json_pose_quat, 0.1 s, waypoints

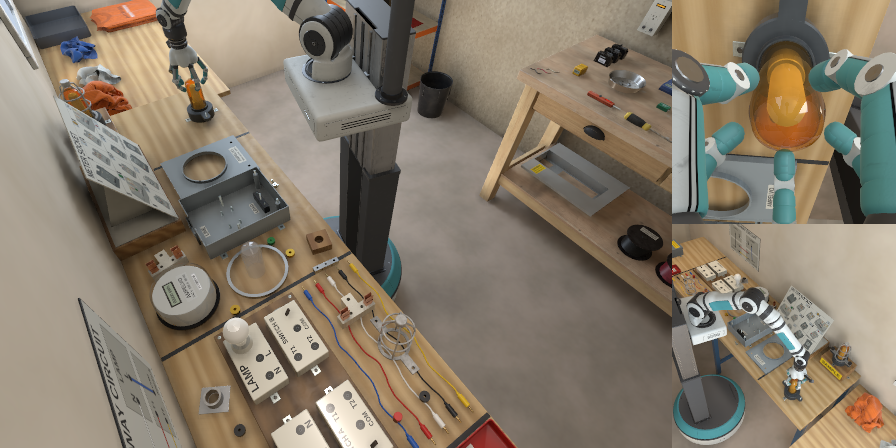R 452 -474 1031, 0 0 -100, -83 56 0, 65, tips 0 -41 146, 39 -13 146, 24 33 146, -24 33 146, -38 -13 147. Base. Camera 414 1011 1889, -22 -58 -78, -94 35 0
{"arm": {"position": [0.452, -0.474, 1.031], "rotation": [0.002, 0.472, -0.882, 0.001], "gripper": 0.065, "thumb": [0.000, -0.041, 0.146], "index": [0.039, -0.013, 0.146], "middle": [0.024, 0.033, 0.146], "ring": [-0.024, 0.033, 0.146], "little": [-0.038, -0.013, 0.147]}, "base": [0.000, 0.000, 0.000]}

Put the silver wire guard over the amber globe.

{"arm": {"position": [0.436, -0.409, 1.090], "rotation": [0.002, 0.572, -0.820, 0.002], "middle": [0.025, 0.033, 0.146], "ring": [-0.023, 0.032, 0.146], "little": [-0.039, -0.012, 0.147]}, "base": [0.000, 0.001, 0.000]}
